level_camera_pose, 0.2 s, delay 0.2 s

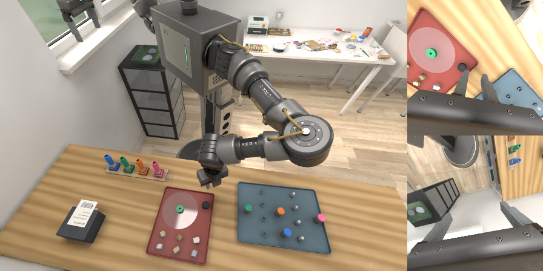R -467 295 784, -6 100 7, -23 5 -97, 110. L 23 716 318, -1 100 1, 92 0 39, 28. Base. Camera 1646, -1 78 63, 100 2 0
R383574446494600507477505403110 L506679330499600501592500539028 B500500500

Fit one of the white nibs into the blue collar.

L533681329500600500577500564028
